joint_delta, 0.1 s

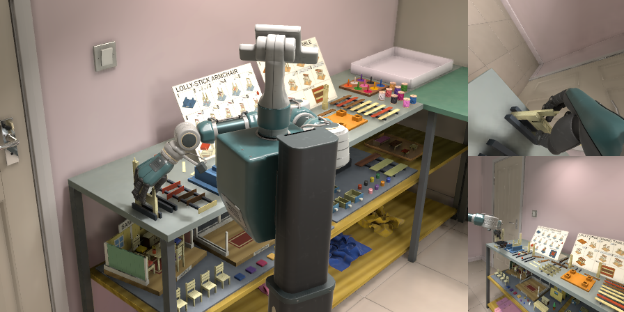R joints 80 21 -94 96 84 -40 -43, 509 153 61, 40 14 -91, -32 95 1, 22, tips 15 28 124, 24 65 126, 6 65 125, -10 40 66, -21 39 60. Torso joints 663. Base. Camera -1165 732 1037, 80 -42 -43, -46 -89 1

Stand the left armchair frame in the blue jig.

R500500500499500500500498t500502500i500498500m500499500r500500500l500500500 B500500500
